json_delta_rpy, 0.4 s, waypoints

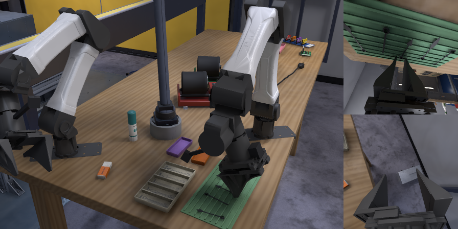R 299 -326 122, 70 22 -67, 60 -69 40, 75. L 324 124 18, 27 33 -90, -78 63 -1, 20. Camera 915 -124 557, -87 14 -47, 16 99 -1

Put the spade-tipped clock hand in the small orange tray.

{"left": {"position": {"x": 1.4, "y": -1.4, "z": -1.5}, "rotation": {"roll": -0.4, "pitch": -0.3, "yaw": 0.2}}}
